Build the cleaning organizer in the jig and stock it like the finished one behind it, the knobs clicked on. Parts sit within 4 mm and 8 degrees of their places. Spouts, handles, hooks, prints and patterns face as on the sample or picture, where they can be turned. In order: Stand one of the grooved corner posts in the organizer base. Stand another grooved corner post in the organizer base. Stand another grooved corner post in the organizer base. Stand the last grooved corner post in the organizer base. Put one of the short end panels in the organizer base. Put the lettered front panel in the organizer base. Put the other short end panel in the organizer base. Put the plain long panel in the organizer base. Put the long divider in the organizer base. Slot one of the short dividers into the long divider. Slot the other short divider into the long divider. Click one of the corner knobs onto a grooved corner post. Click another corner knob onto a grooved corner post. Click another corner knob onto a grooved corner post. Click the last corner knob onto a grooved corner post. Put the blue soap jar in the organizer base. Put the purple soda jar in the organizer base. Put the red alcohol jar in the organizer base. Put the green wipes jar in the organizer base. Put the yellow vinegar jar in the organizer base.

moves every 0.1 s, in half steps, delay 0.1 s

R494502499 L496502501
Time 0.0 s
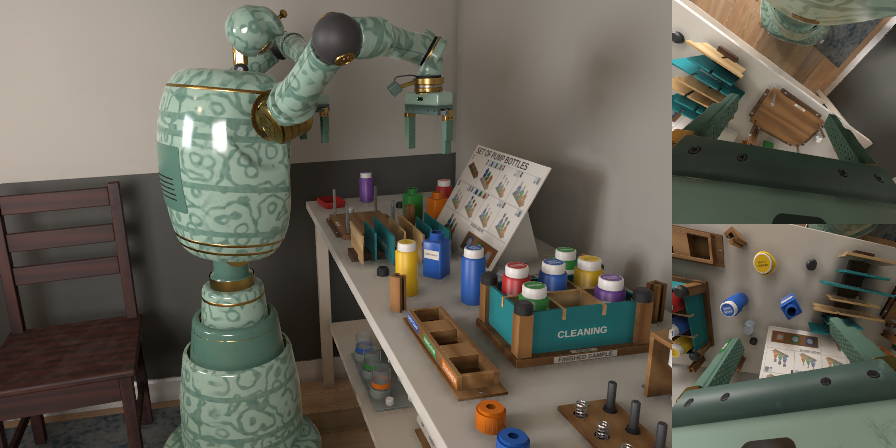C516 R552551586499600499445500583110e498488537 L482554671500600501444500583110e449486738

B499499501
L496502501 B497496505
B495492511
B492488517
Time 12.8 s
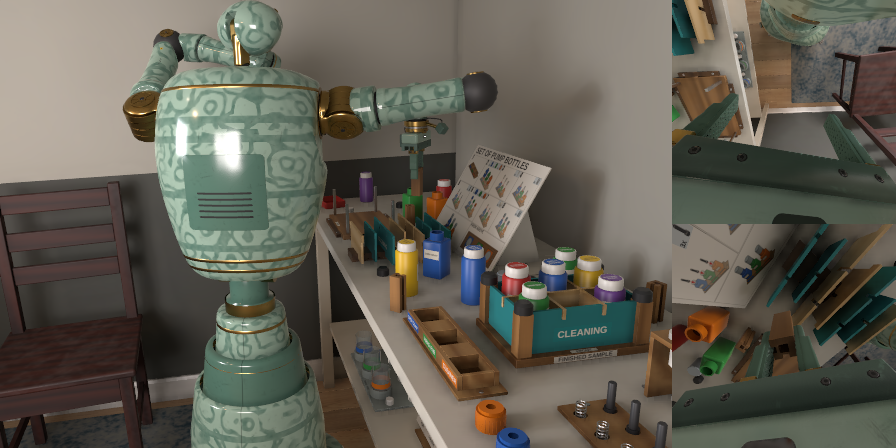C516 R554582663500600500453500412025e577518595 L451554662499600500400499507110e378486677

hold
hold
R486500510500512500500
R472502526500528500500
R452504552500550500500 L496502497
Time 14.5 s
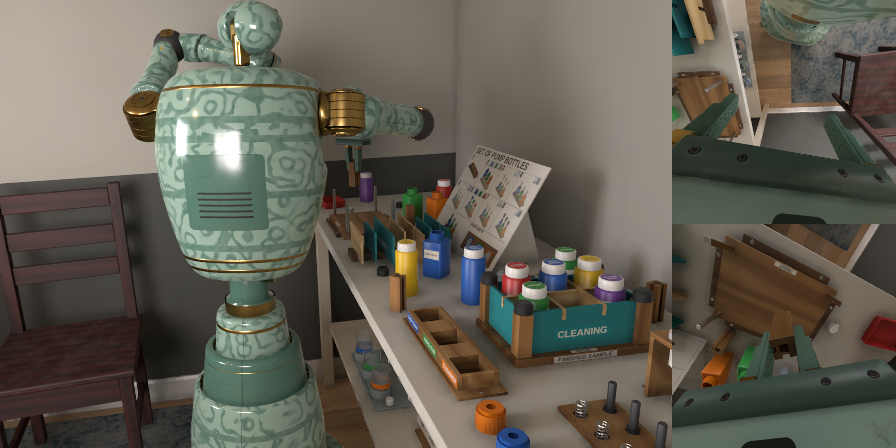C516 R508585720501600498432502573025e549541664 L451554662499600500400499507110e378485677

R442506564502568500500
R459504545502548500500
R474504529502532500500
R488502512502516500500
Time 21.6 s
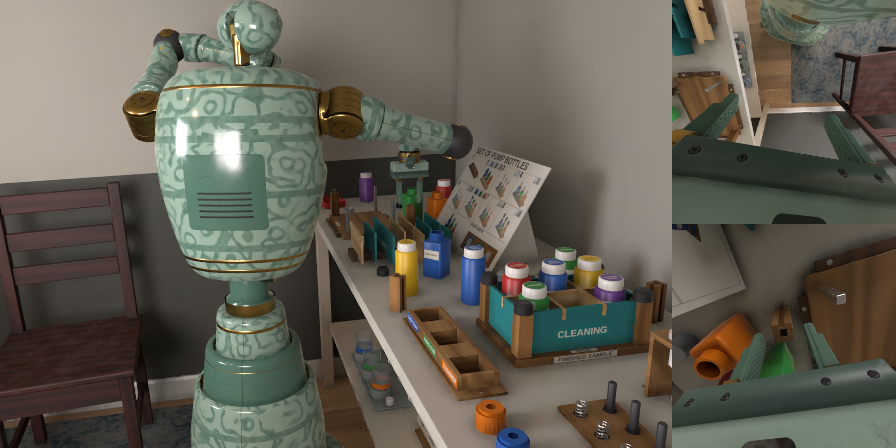C516 R552609699500600500401500485050e571551628 L451554662499600500400499507110e378485677

R498542498
R496522497502500498500
R496506497502500498460
R496498497500500500460
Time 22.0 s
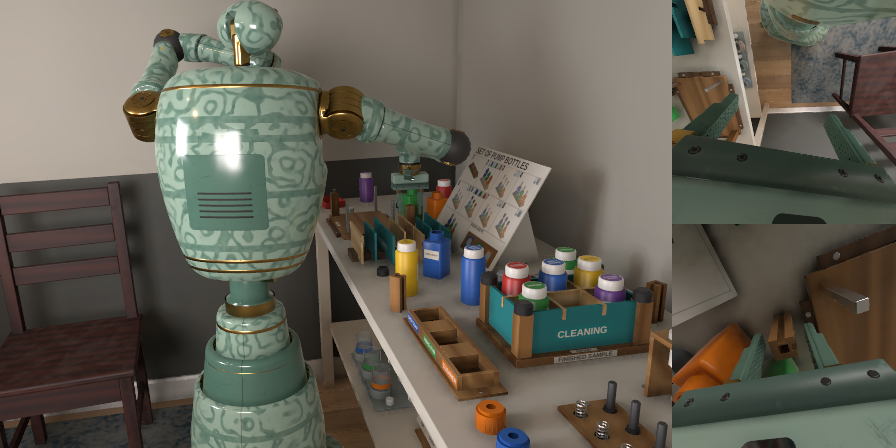C516 R553618699500600501400500492044e570554628 L451554662499600500400499507110e378485678

R496498497500500500471
hold
hold
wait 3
R496474497
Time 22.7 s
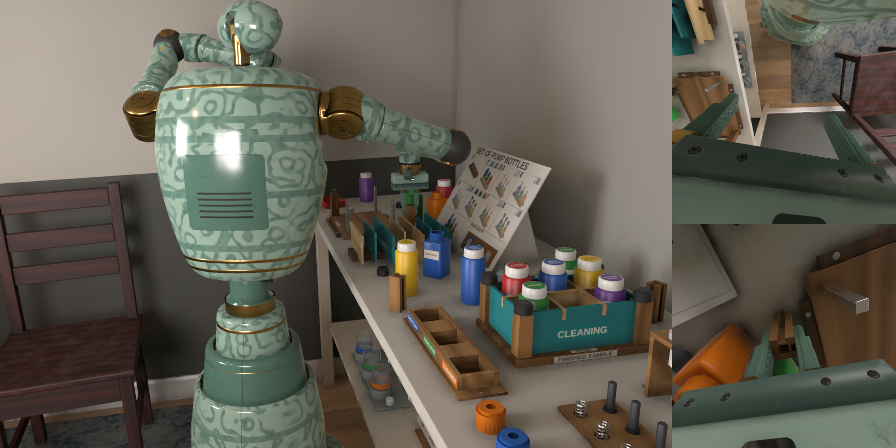C516 R553618699500600501400500492025e570554628 L451554662499600500400499507110e378485678

R494446497500506500500
R487416492500528500500
R478398485500554500500
R469400477498580500500
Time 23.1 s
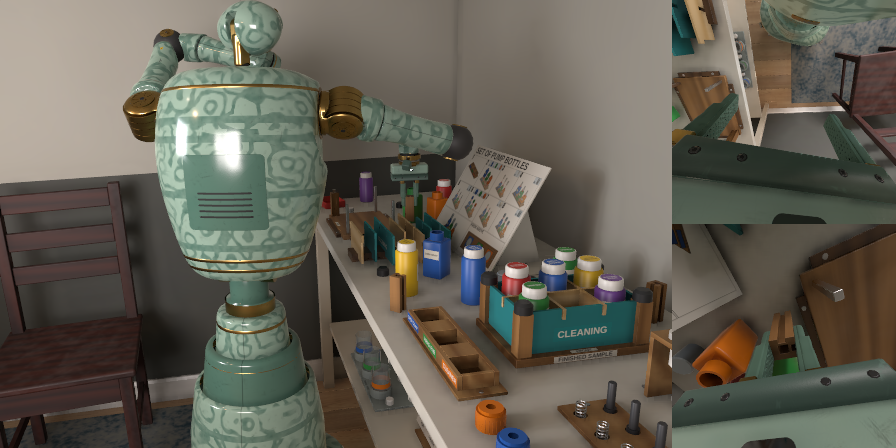C516 R552608698500600501400500500025e572550627 L451554662499600500400499507110e378485677

R462418472498596500500
R460436472498602500500
R460448472500602502500
R462458472500600502500
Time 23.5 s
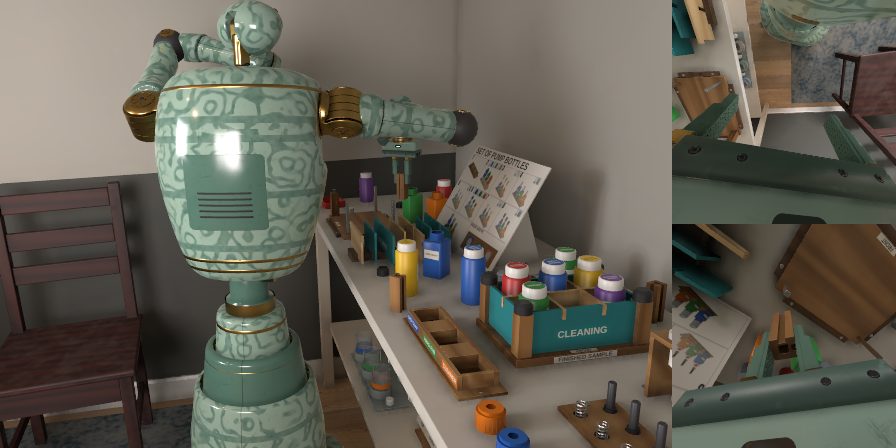C516 R546590693501600500420501560025e574541627 L451554662499600500400499507110e378486678

R464470472498592502500
R473490480498568500500
R482508487500542500500
R489512492500520500500
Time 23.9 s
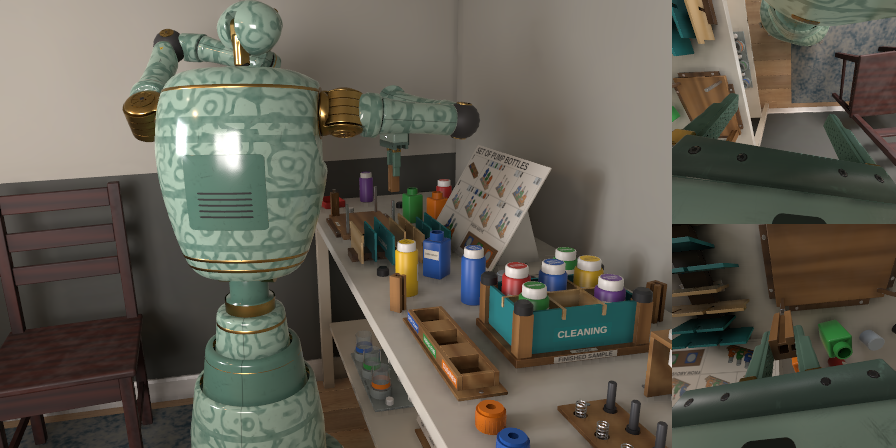C516 R540584688500600500472500596025e575537626 L451554662499600500400499507110e378485678

hold
hold
hold
R496510499500500500500
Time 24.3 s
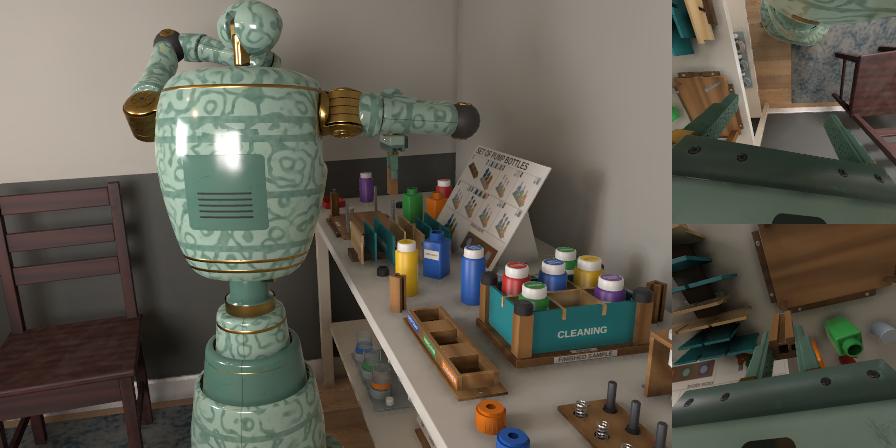C516 R539586687500600500480500598025e575537626 L451554662499600500400499507110e378485677

R496522499500502500500
R496526499
R496522499
R496518499
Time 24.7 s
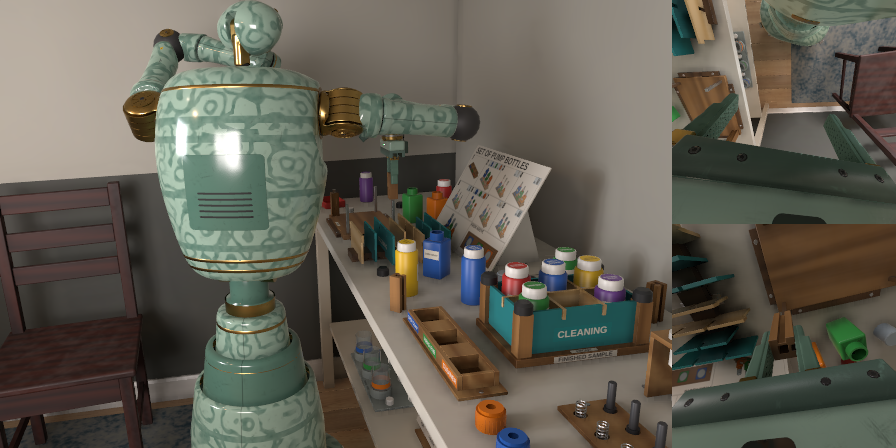C516 R539590687500600500481501598025e575538625 L451554662499600500400499507110e378485677

R496514499
hold
R494502497
hold
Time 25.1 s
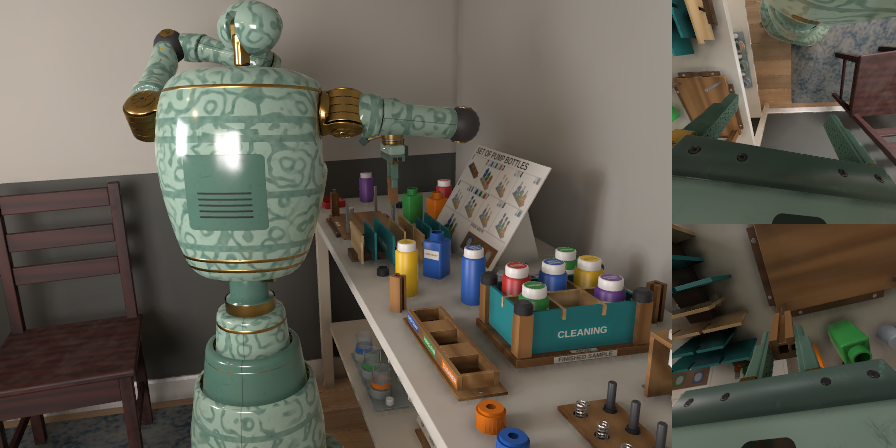C516 R539593688500600500481500598025e574539625 L451554662499600500400499507110e378485678

hold
R496518497
R496540497500498500500
R496562497
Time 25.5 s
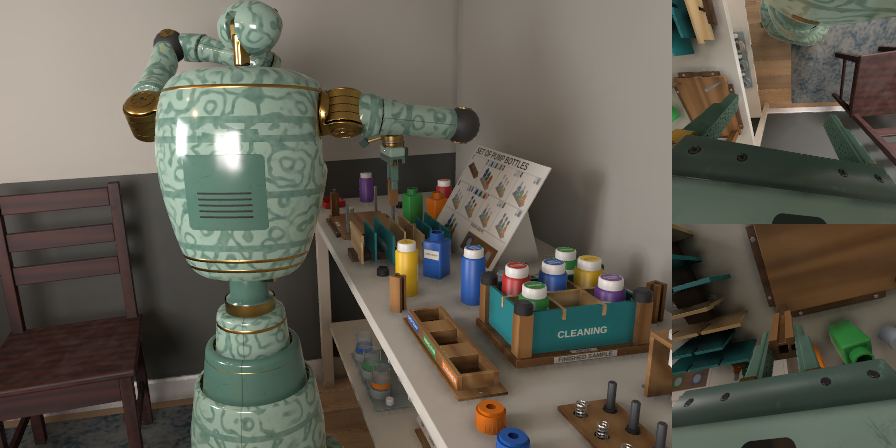C516 R539595687500600500481500598025e575540625 L451554662499600500400499507110e378485677

R496570497
R496566497
R496556497
R494540497
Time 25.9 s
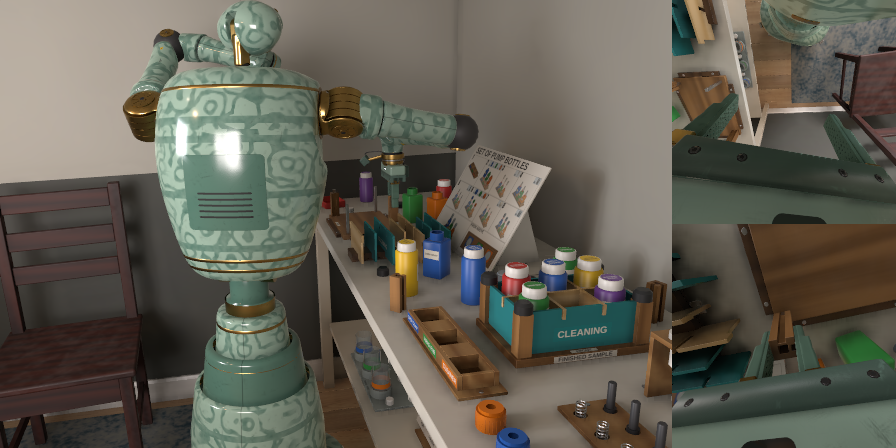C516 R539608687500600500480500598025e574544625 L451554662499600500400499507110e378486678

R494524497
R496510497
R496502497
R496500497
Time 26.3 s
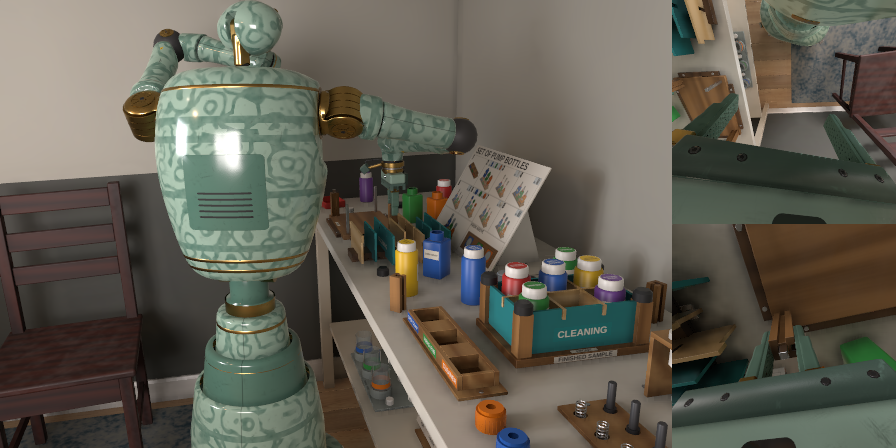C516 R539614687500600500480500598025e573547625 L451554662499600500400499507110e378485677

hold
R496500497500500500515
hold
hold
hold
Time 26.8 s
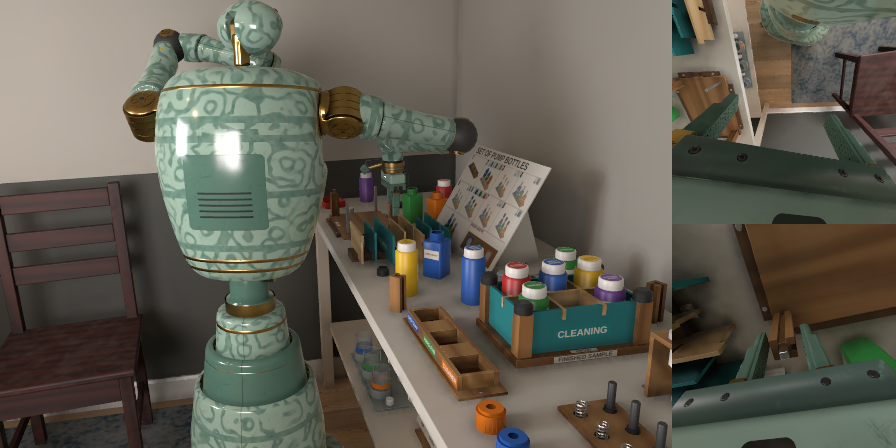C516 R539614687500600500480500598040e573547625 L451554662499600500400499507110e378486678

R496496497
R496480497
R496458499
R494434499
R494422499
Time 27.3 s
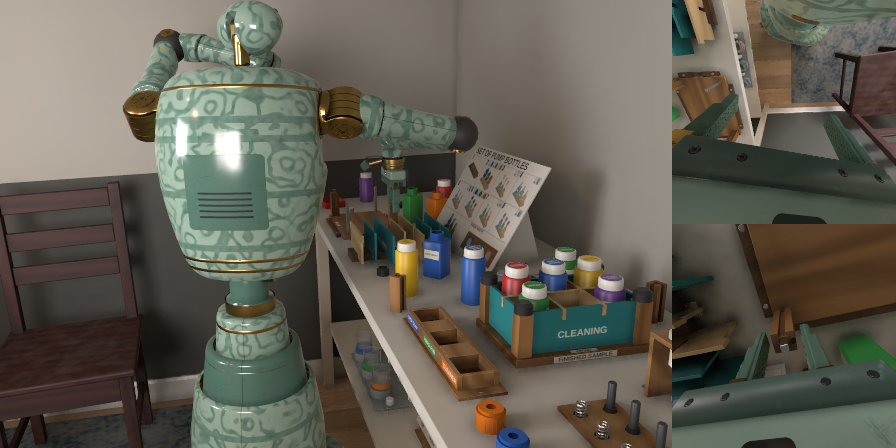C516 R539610687500600500480500598040e574545624 L451554662499600500400499507110e378486678

R494432497
R494454497
R496476499
hold
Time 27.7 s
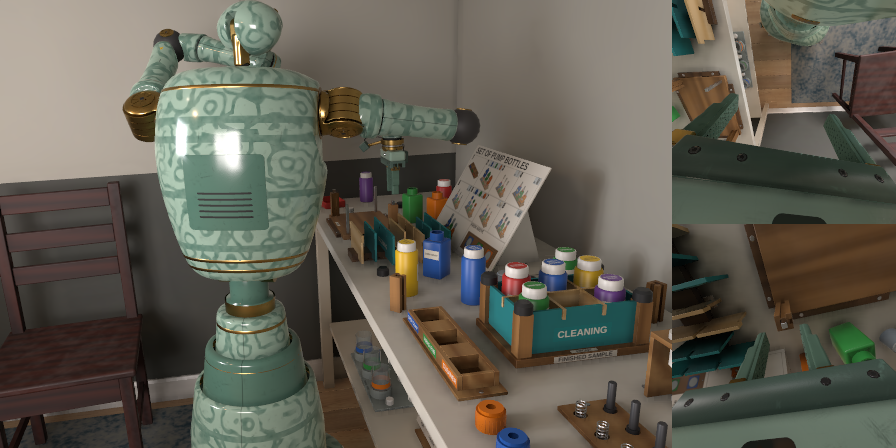C516 R539596687500600500480500598040e575540624 L451554662499600500400499507110e378485678

hold
hold
B499499497
B495497487
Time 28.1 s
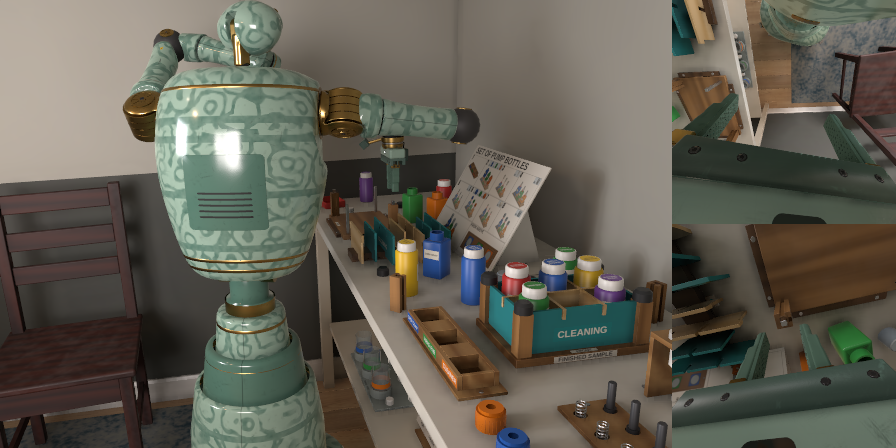C516 R539595687500600500480500598040e575540625 L451554662499600500400499507110e378486678

B489494472
B483492457
B479489445
B475488436
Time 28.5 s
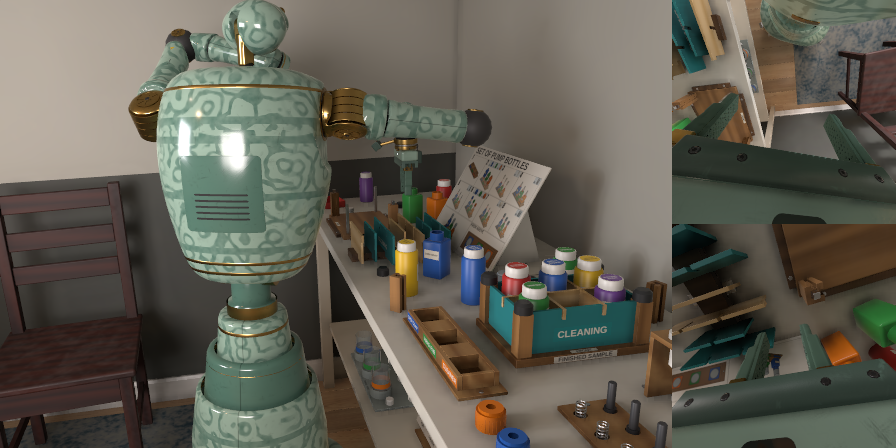C516 R550595672500600500490500599040e578540610 L460554655499600500401499517110e386486677

B473487430
B471486427
B471486426
B473487430
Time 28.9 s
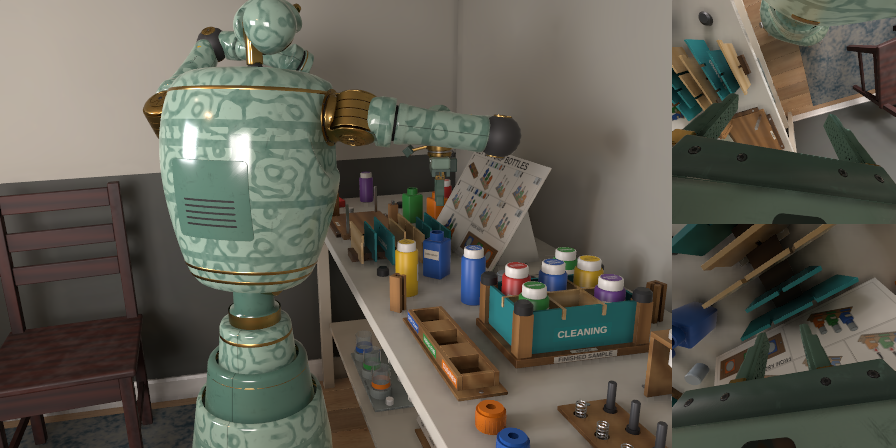C516 R569595635500600500511500599040e584540570 L477554637499600500407499537110e409485674

B476488437
B479489447
B484492459
B490495473
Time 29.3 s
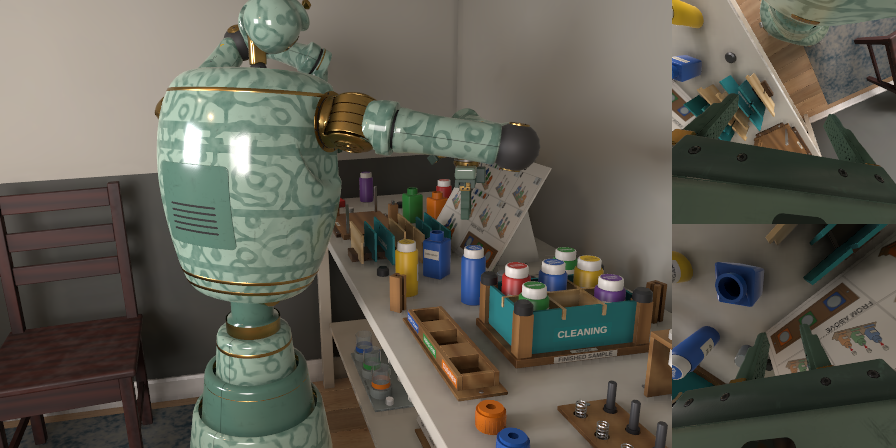C516 R578595604500600500526500596040e581540532 L487554621499600501414499551110e429485668

B496497488
hold
hold
hold
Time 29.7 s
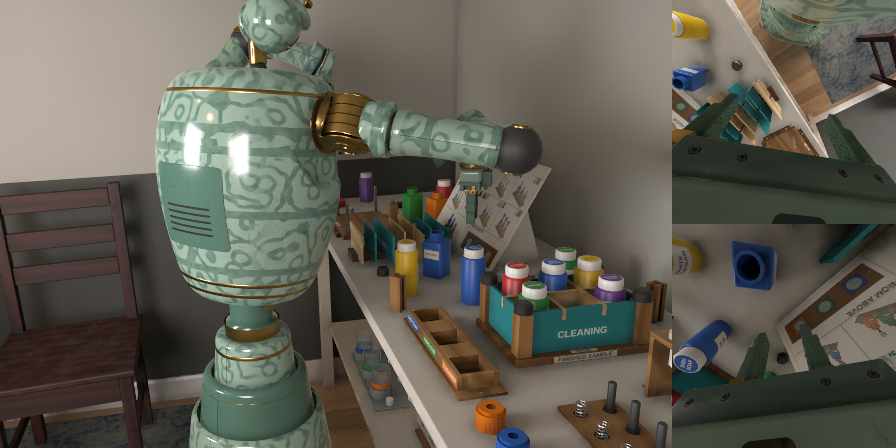C516 R579595594500600500531500595040e579540522 L490554616499600500417499555110e434485665

hold
hold
hold
R508498489500486500510
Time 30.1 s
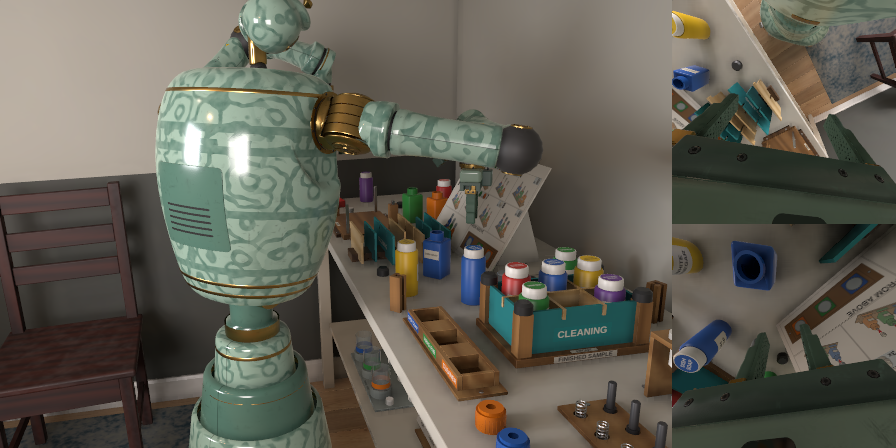C516 R579595594500600500531500595040e579540522 L490554616500600500417499555110e434485665

R522498473502468502500 L494502499
R539496453501444506500
R556496437499424508500
R565496429499412508500
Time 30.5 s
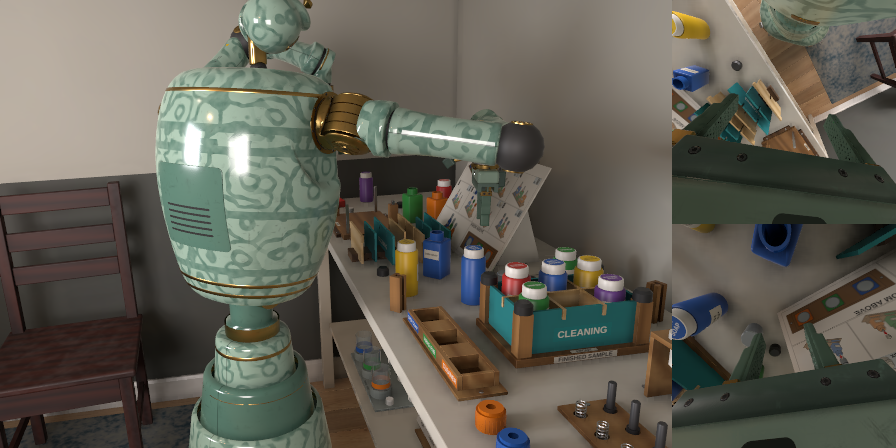C516 R586595587497600500502500600050e578538517 L490554616500600500417499555110e434486665

R570496423497404508500
R572496420495400507500
R572496420495400507500
R574494420493400505500
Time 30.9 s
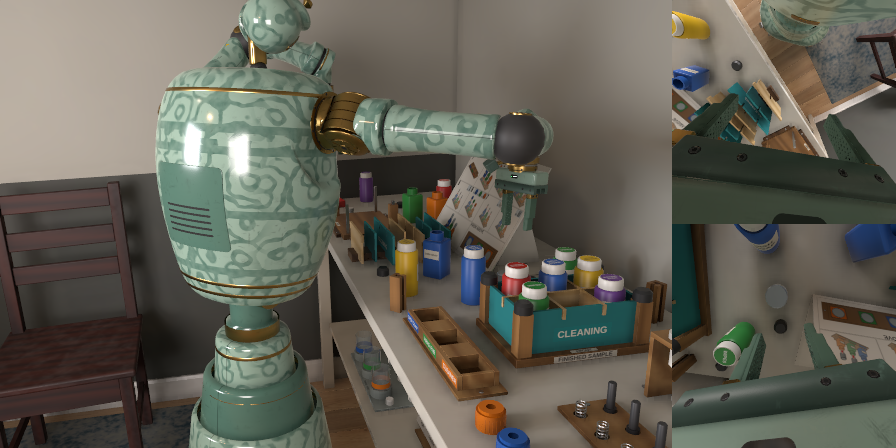C516 R602594571493600494437500578050e575533508 L490554616500600500417499555110e434486665

R574494420492402503500
R577496418490402503500
R577496418490400501500
R578496420490400499500 L496502499
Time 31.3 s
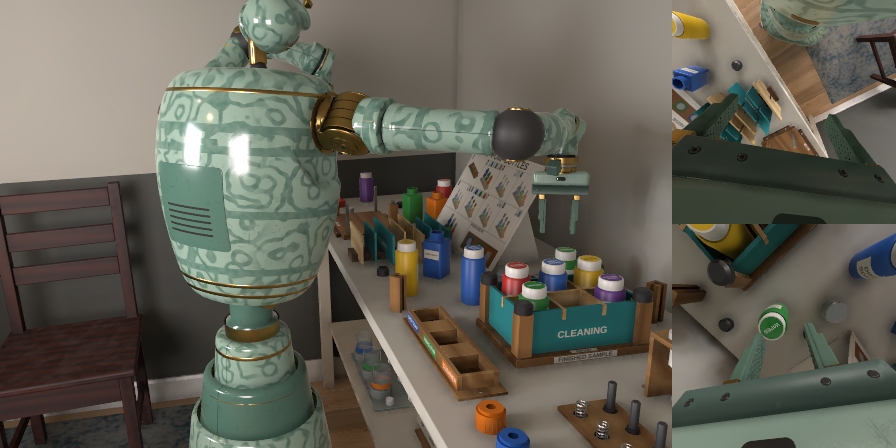C516 R620593555497599485402500517050e574531505 L490554616500600500417499555110e434486665

R578494420490402497500
R578494422491402495500
R580496423491400493500
R580502425493400491500
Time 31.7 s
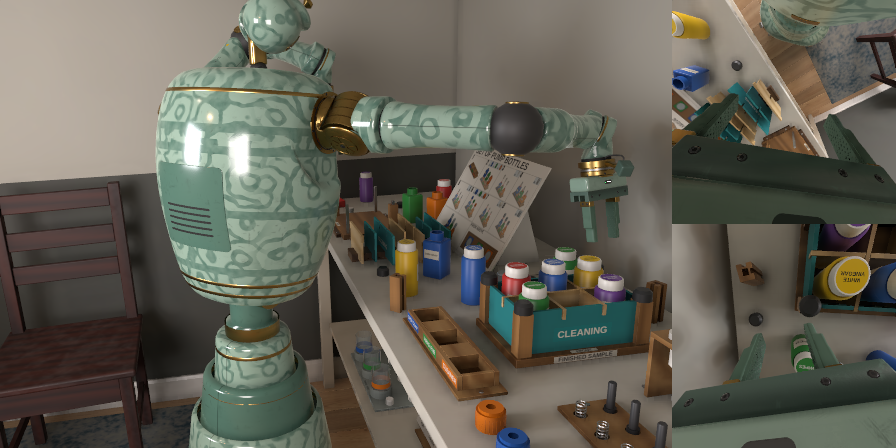C516 R637592538511598482414500448050e572528502 L490554616500600500417499555110e434486665

R575512428493404491500
R561538444495422491500
R540560459497444492500
R519560479499470494500
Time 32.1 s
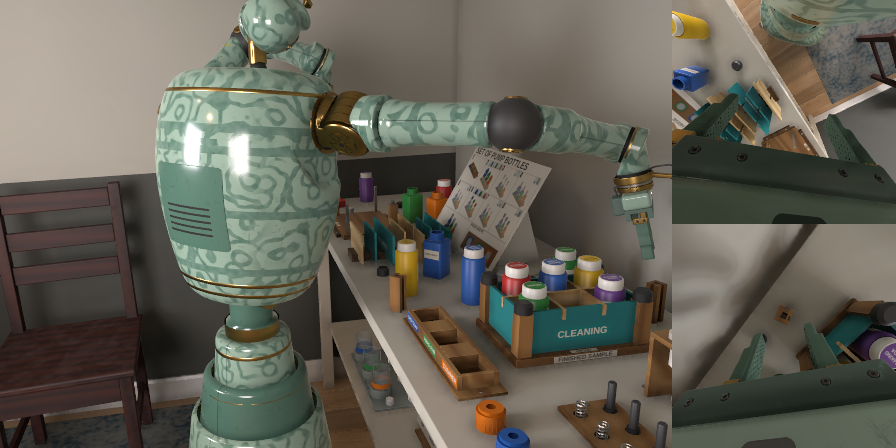C516 R653598525524596490460500408050e571526500 L490554615500600500417499555110e434486665

R503546492499488496500
R496526501
hold
hold
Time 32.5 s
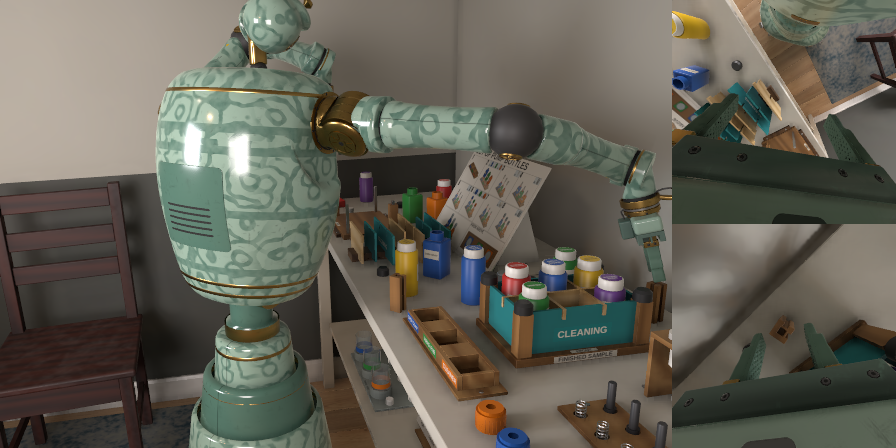C516 R655606523527596491469500405050e572529501 L490554616500600500417499555110e434486665

hold
R496496499499516494500
R498496500497536492500
R500496498496558489500
R500498498492576489500
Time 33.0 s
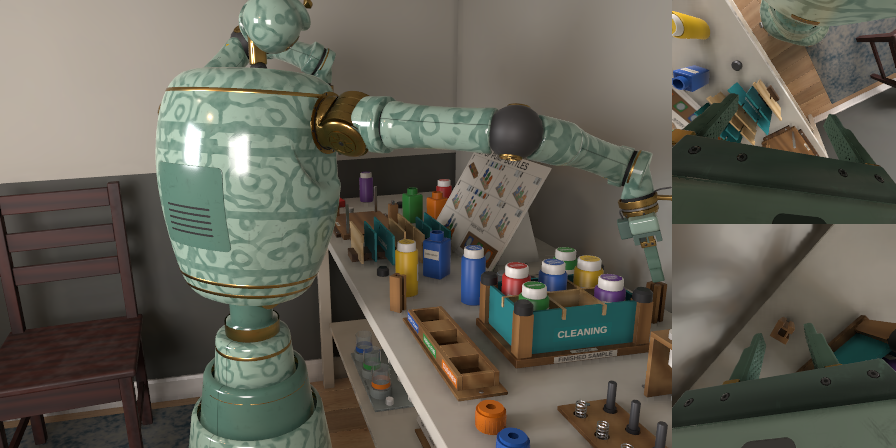C516 R656606523528595487457500410050e572530502 L490554615500600500417499555110e434486665

R499500496490584488500
R494508499489580490500e533566604
R490528503491554493500
R489542506495526495500
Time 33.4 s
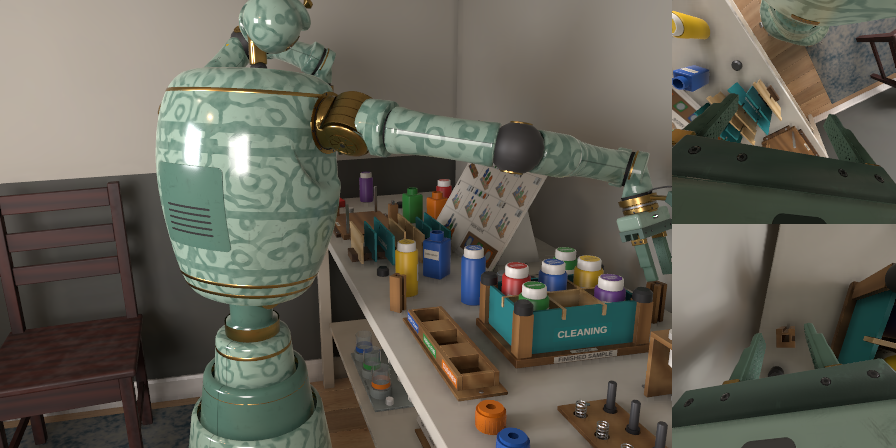C516 R657608522521592467415500447050e576538512 L490554616500600500417499555110e434485665

R485546504498510498500
R485536504
R487518506
R487502504500496498460
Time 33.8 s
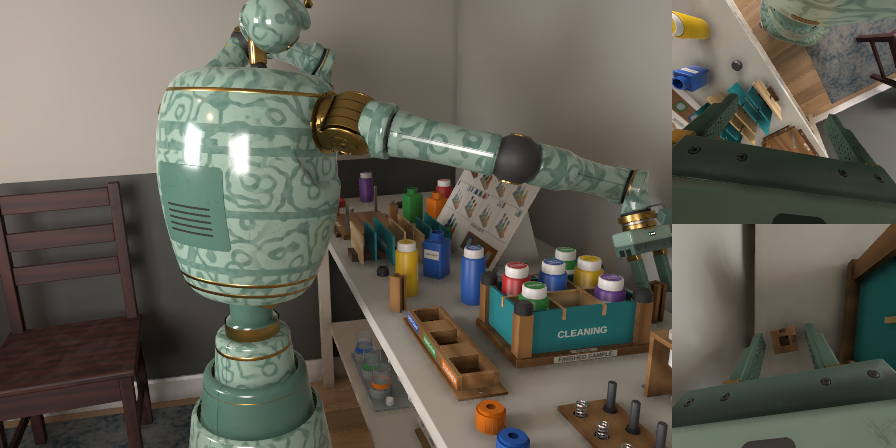C516 R657617523518591462409500459050e578544519 L490554615500600500417499555110e434485665

R487496508502496498460
R485496508502498500465
hold
R486496510
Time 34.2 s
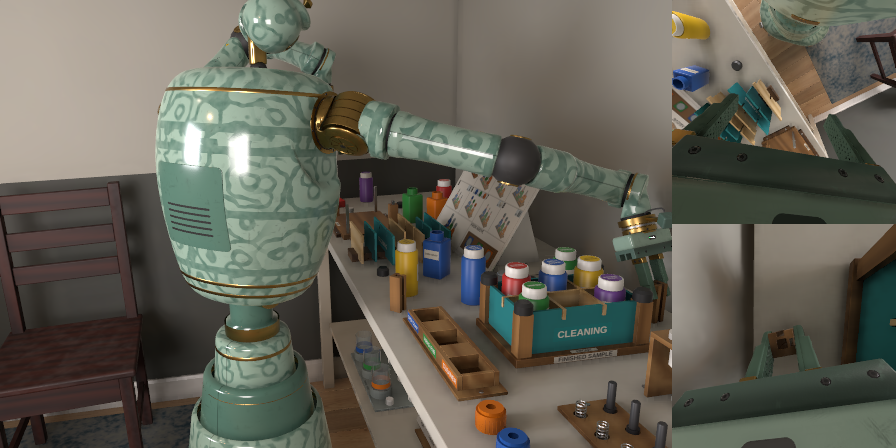C516 R657618523518591462409500458025e578545519 L490554616500600500417499555110e434485665

hold
hold
hold
R487472508
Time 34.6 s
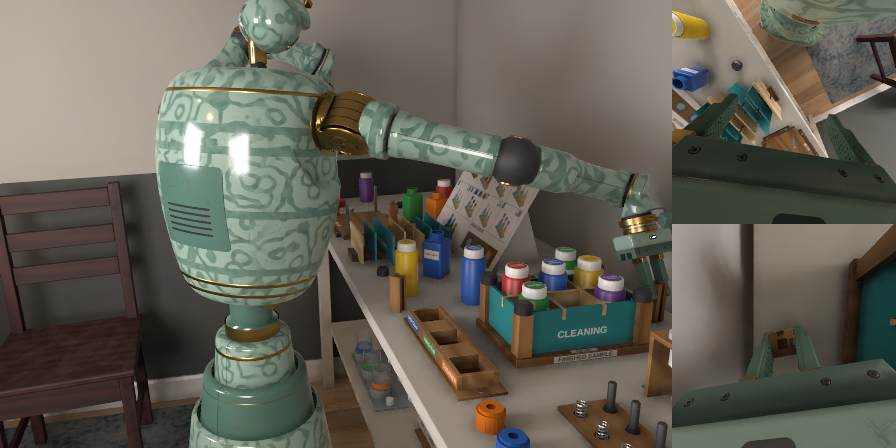C516 R657618523517591461409500459025e578545520 L490554616500600500417499555110e434485665

R487444506500498498500
R487408506
R485382508502498498500
R471372522
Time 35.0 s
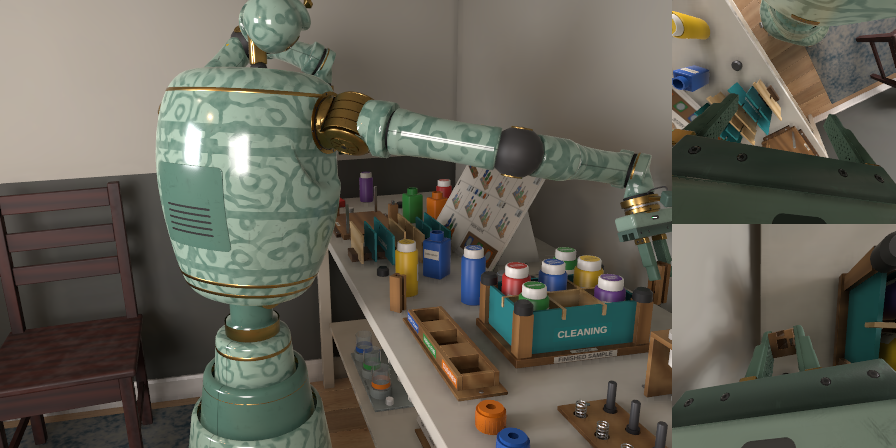C516 R657604522518590461409500459025e577540515 L490554615499600500417499555110e434485665

R450378539
R425406558
R403436569
R390460577500502502500
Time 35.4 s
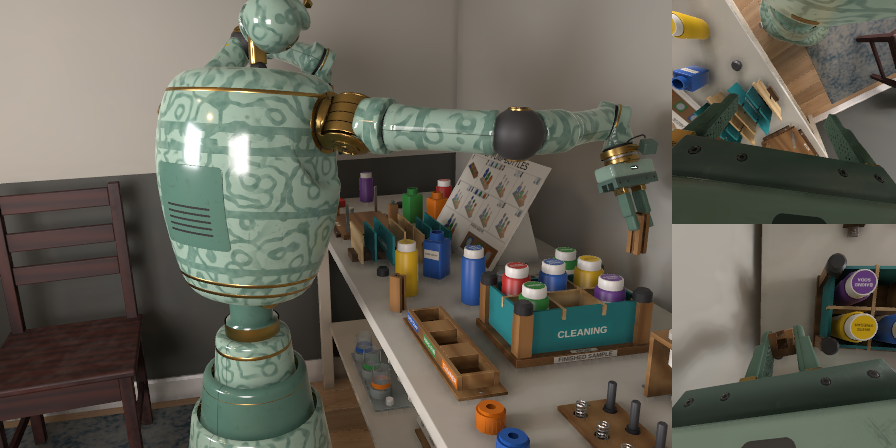C516 R646582530519590462409501458025e575531506 L490554616499600500417499555110e434485665

R383474580
R383478582501502504500
R381478584
R378476585
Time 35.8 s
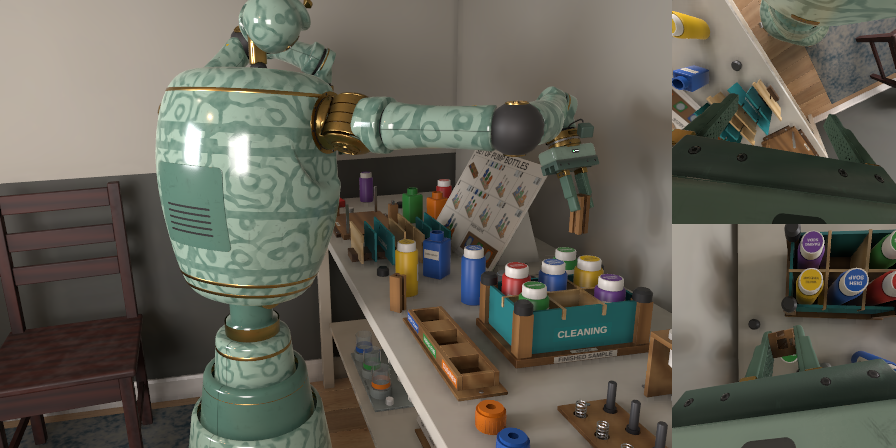C516 R622576546518590462409501458025e573528503 L490554616499600500417499555110e434485665

R380476586
R389476579
R401480570501500504500
R428492550e518488543
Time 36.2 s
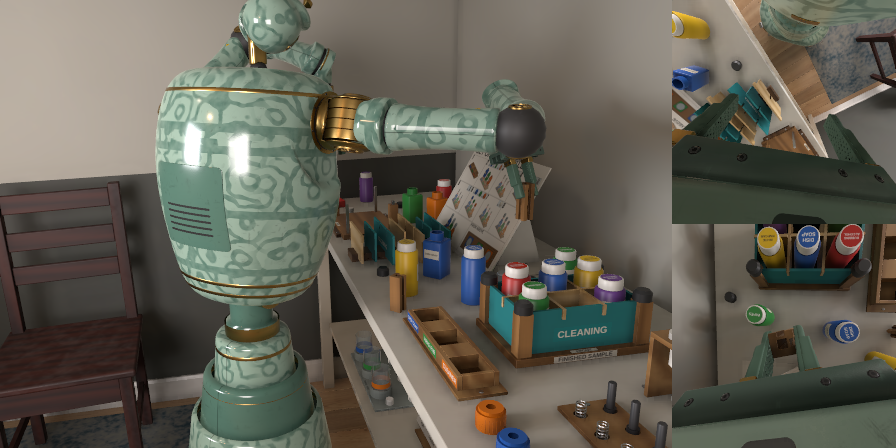C516 R602573559518591462409501458025e576530509 L490554616499600500417499555110e434485665

R459508530498500500500e510498526
R478510515e506504515
R487502506
hold
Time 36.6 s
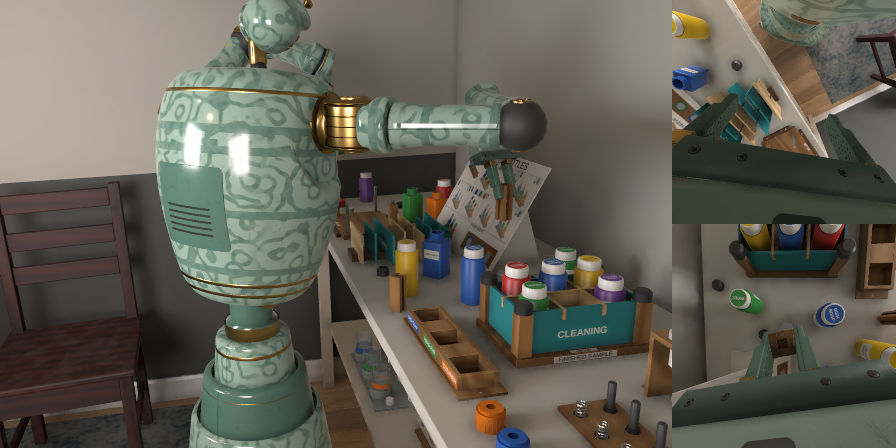C516 R592575566517591461409499459025e578528515 L490554616499600500417499555110e434485665

hold
R494494501
hold
hold
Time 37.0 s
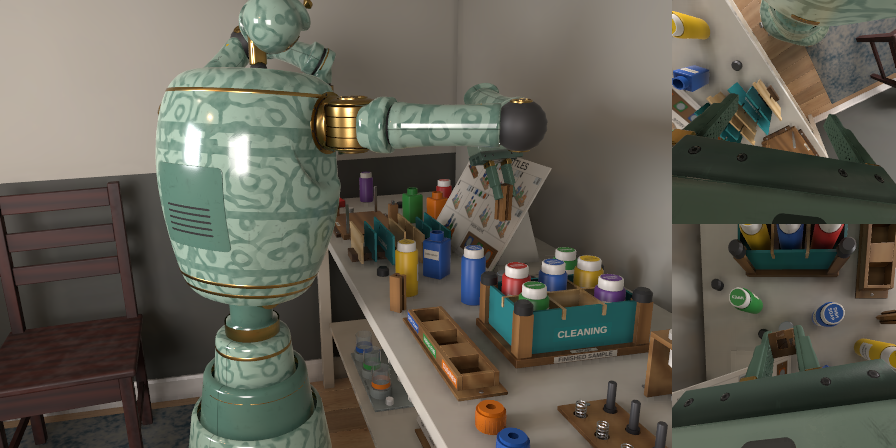C516 R592575566517591462409499459025e578528515 L490554616500600500417499555110e434486665

B502502501
B505504503
B509506505
B511508507
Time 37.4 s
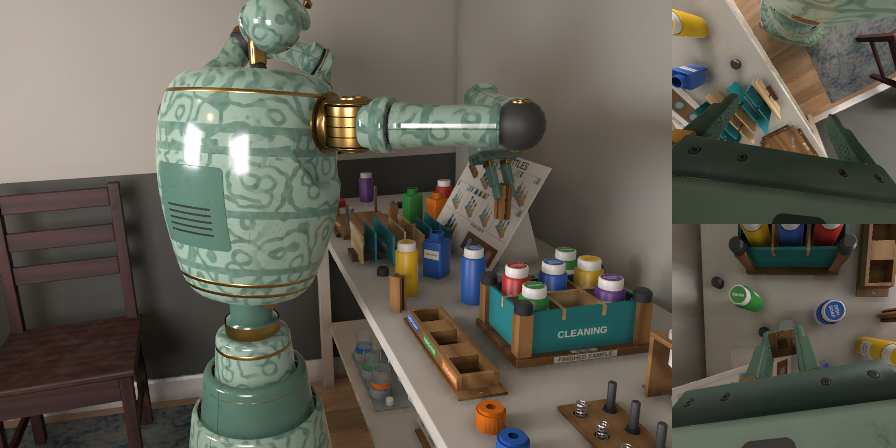C516 R592575568517591462409500459025e578528517 L490554617500600501416499555110e434486666

B514511509
B516513510
B518514511
B521516513
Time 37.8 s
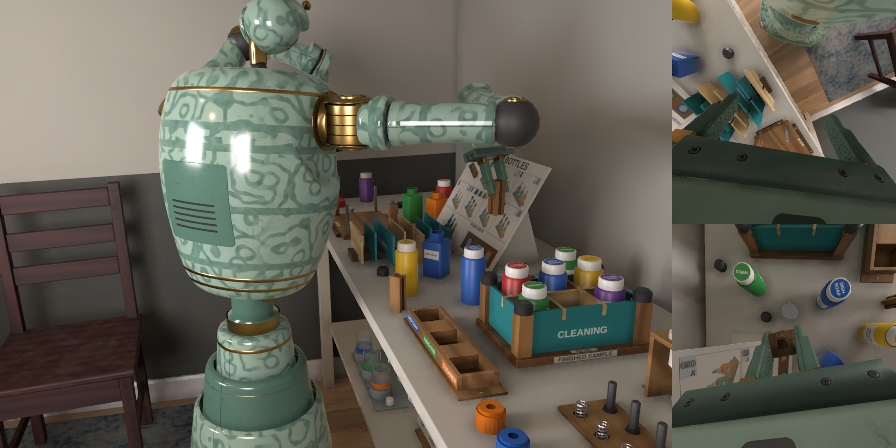C516 R591575580518591462410499456025e579528527 L487554626500600500415499553110e430486673

B523518514
B524519515
B525520516
B527521517
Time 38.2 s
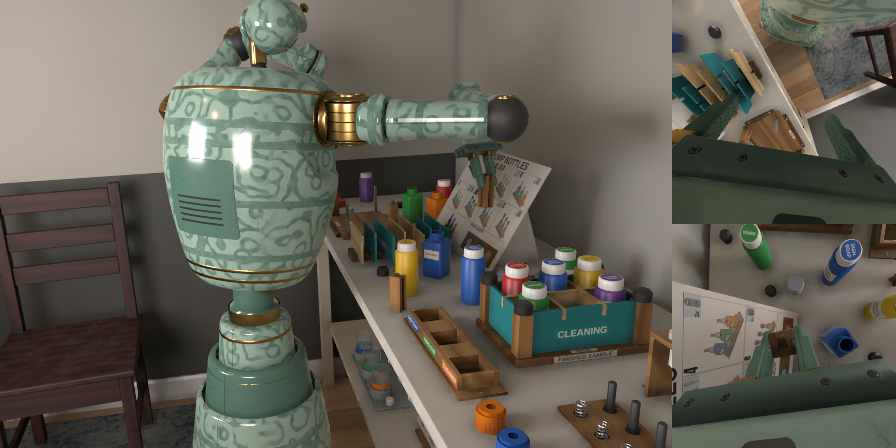C516 R589575597519591463412499453025e579528545 L484554639499600500413499549110e425486684

B528522517
B528523518
B528523518
B528522518
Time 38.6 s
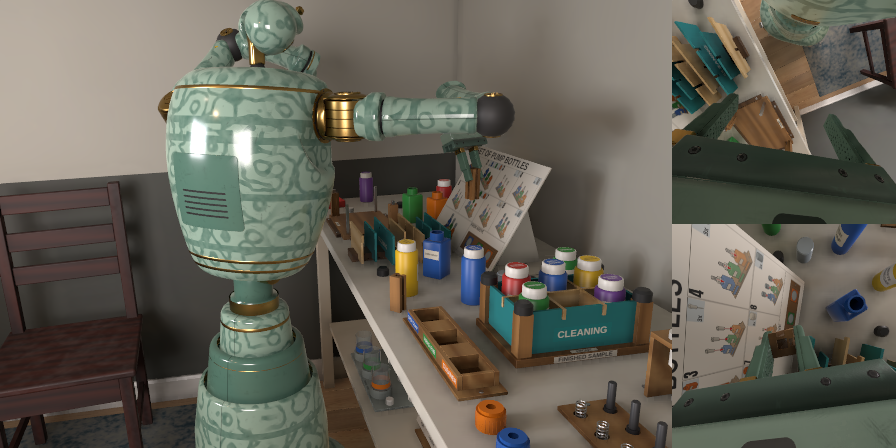C516 R585575622521591464415499448025e578528567 L478554658499600500410499544110e417486698

B529522518
B528521517
B527521516
B525520516
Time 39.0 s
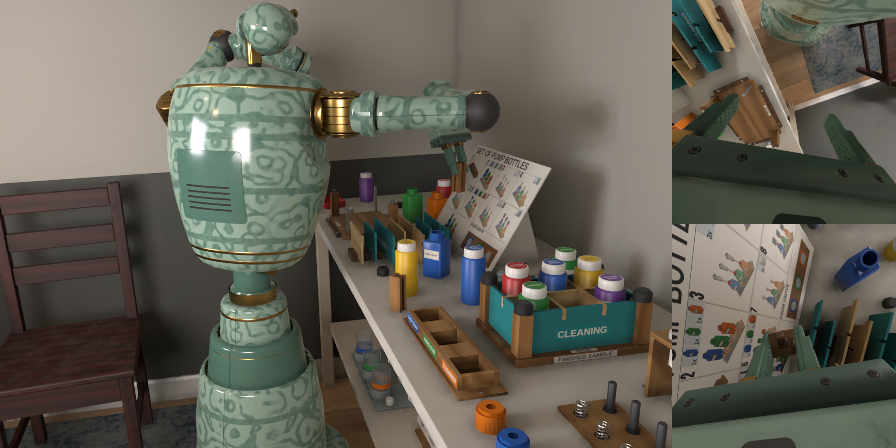C516 R581575644523591465418499443025e576528589 L472554675499600500408499540110e409486712

B524519515
B522518514
B520516513
B518514511
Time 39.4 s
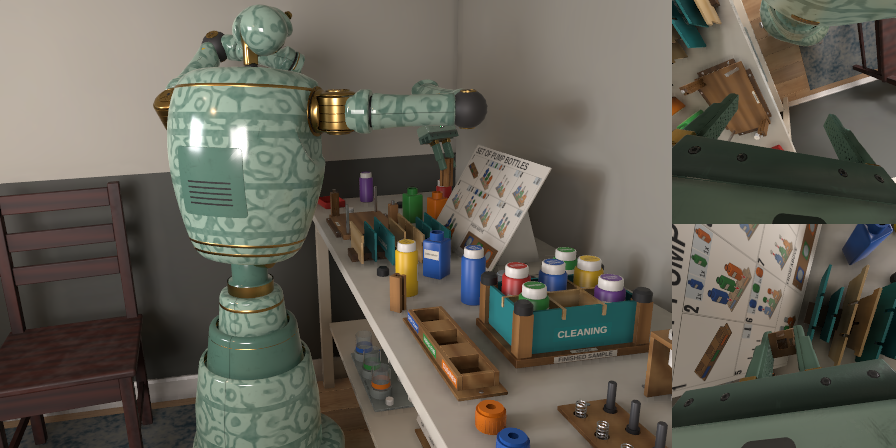C516 R576575663525591466420499440025e574528608 L465554688499600500407499536110e401486723

B516512510
B513510508
B511508507
B508506505
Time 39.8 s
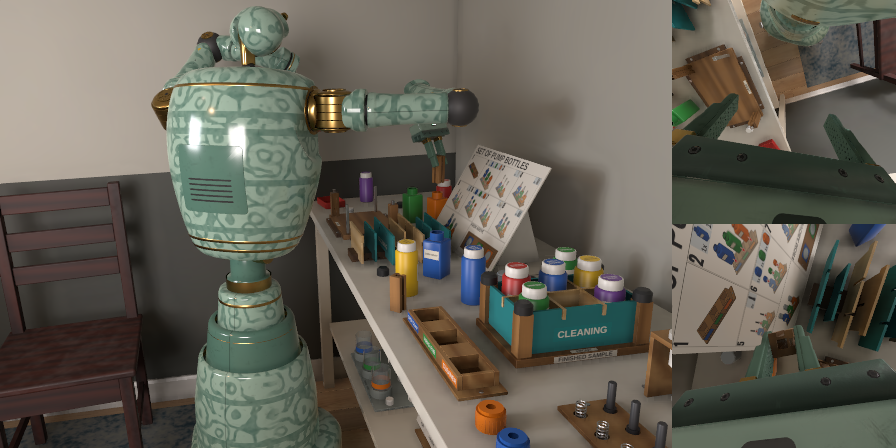C516 R572575674526591467422499438025e572528620 L461554697499600500406499533110e395486730

B505504503
hold
hold
hold
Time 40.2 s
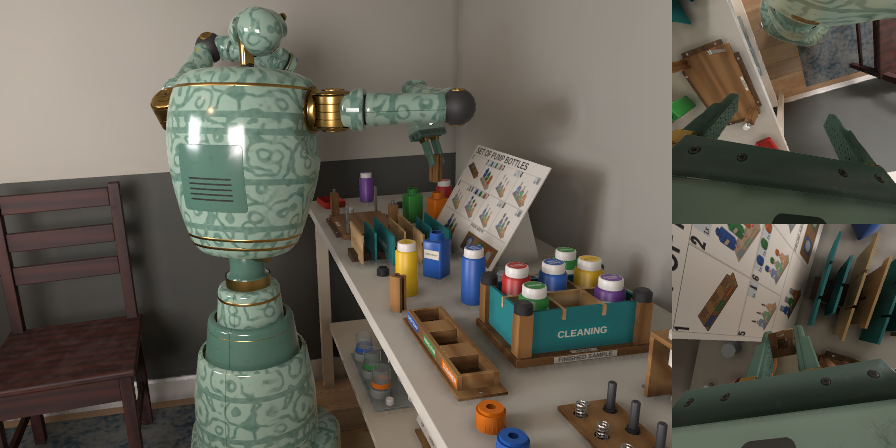C516 R571575677526591467422499437025e571528625 L460554699499600500405499532110e393486733

hold
hold
R479498519500504500500
R466502540500508500500e503496549
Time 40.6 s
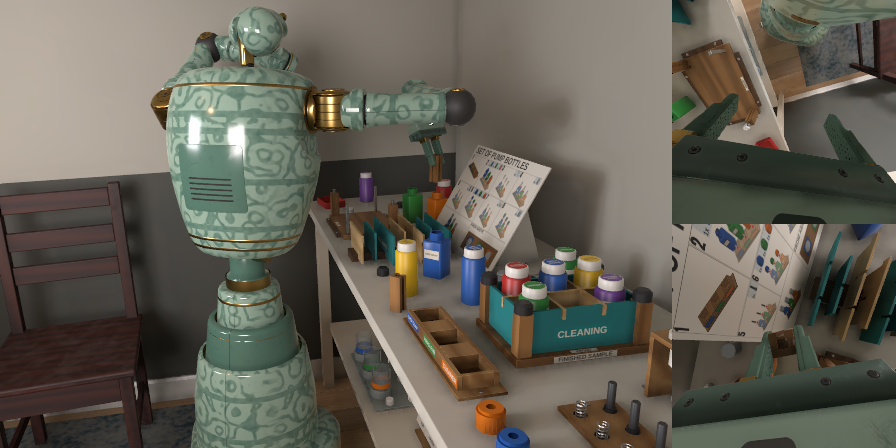C516 R571575677526591467422499437025e571528624 L460554699499600500405499532110e393486733

R449508571498514500500e500486583
R436512594500520498500e490476612
R424514608500522498500e480472622 L494502499
R421516610502524500500e468484625
